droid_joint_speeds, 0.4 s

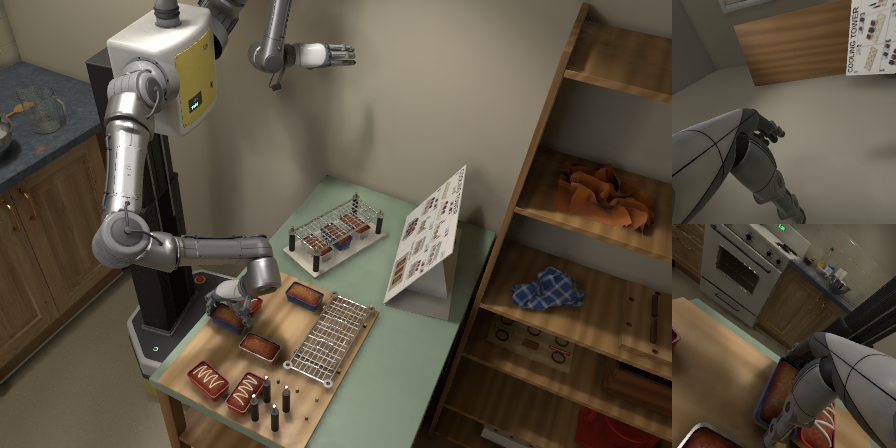R joints 24 66 -54 105 89 -93 -131, 373 -428 42, 0 0 -100, -98 18 0, 100, tips 9 -9 133, 25 108 136, 7 107 135, -11 106 131. L joints 144 24 -128 139 -107 101 -73, 456 230 515, 31 88 -37, -92 18 -35, 104, tips 9 10 133, 25 -112 135, 6 -113 135, -11 -113 131. Torso joints 930. Camera 836 -1297 1245, -16 74 -66, 96 27 7

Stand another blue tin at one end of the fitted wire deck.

[0.00, 0.01, 0.00, -0.01, 0.00, 0.00, -0.01, 0.17, 0.000, 0.000, 0.000, 0.001, 0.003, 0.001, 0.000, 0.000, 0.000, -0.001, 0.008, -0.001, 0.00, 0.00, 0.00, 0.00, 0.00, 0.00, 0.00, 0.00, 0.000, 0.000, 0.000, 0.000, 0.000, 0.000, 0.000, 0.000, 0.000, 0.000, 0.000, 0.000, 0.000]
